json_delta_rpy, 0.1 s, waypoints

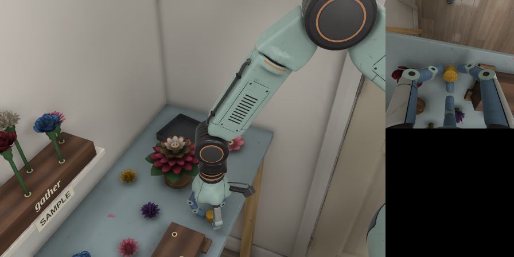R 359 308 23, 0 0 -100, -8 100 0, 34, tips 0 -24 146, 23 14 147, -21 13 146. Base. Camera -55 692 790, 60 -48 -65, -65 -76 -3

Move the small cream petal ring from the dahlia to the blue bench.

{"arm": {"position": {"x": -0.1, "y": 0.0, "z": 0.5}, "grip": 0.25, "thumb": {"thumb_x": 0.0, "thumb_y": -1.2, "thumb_z": 0.5}, "index": {"index_x": -0.3, "index_y": -0.3, "index_z": -0.2}, "middle": {"middle_x": -1.4, "middle_y": 0.3, "middle_z": 0.1}}, "base": {"forward": -0.3, "left": -0.1, "turn_left": 0.0}}
